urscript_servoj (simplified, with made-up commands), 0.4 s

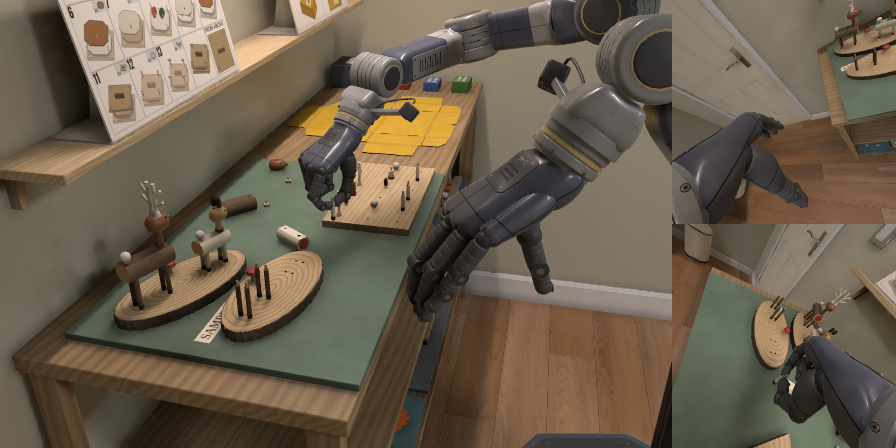R joints 44 74 -93 91 72 -46 3, 543 -87 90, 5 5 -100, 70 71 7, 0, tips 18 36 106, 19 54 108, 7 45 63, -10 41 57, -22 41 52. L joints 85 57 -47 123 60 -106 19, 374 380 234, 0 0 -100, -99 -17 0, 96, tips 15 12 123, 21 -106 124, 4 -106 125, -13 -107 122, -28 -104 102. Torso joints 561. Base. Camera 475 897 565, 5 -89 -45, -100 -4 -3
right: servoj([0.7655, 1.2895, -1.6259, 1.5825, 1.2523, -0.8031, 0.0588])
right: rq_move(255)
right: set_thumb([0.018, 0.036, 0.106])
right: set_index([0.019, 0.054, 0.108])
right: set_middle([0.007, 0.045, 0.063])
right: set_ring([-0.010, 0.041, 0.057])
right: set_little([-0.022, 0.041, 0.052])
left: servoj([1.4831, 0.9977, -0.8287, 2.1498, 1.0409, -1.8548, 0.3250])
left: rq_move(0)
left: set_thumb([0.015, 0.012, 0.123])
left: set_index([0.021, -0.106, 0.124])
left: set_middle([0.004, -0.106, 0.125])
left: set_ring([-0.013, -0.107, 0.122])
left: set_little([-0.028, -0.104, 0.102])
set_torso([0.561])
set_base([0.000, 0.000, 0.0000])

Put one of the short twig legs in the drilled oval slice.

right: servoj([0.4452, 1.3016, -1.5628, 1.2892, 1.3164, -0.7807, -0.0186])
right: rq_move(254)
right: set_thumb([0.019, 0.041, 0.104])
right: set_index([0.020, 0.050, 0.106])
right: set_ring([-0.010, 0.043, 0.056])
right: set_little([-0.021, 0.042, 0.051])
left: servoj([1.4867, 0.9925, -0.8314, 2.1524, 1.0385, -1.8529, 0.3222])
set_torso([0.562])
set_base([0.000, 0.000, -0.0001])
